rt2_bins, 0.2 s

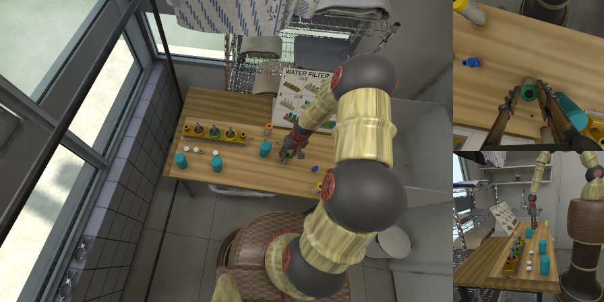R 513 -89 82, -1 0 -100, -17 98 0, 39. Base. Camera 41 193 1070, 44 2 -90, 5 -100 0

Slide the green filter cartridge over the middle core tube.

0 128 128 128 128 127 128 249 128 128 128
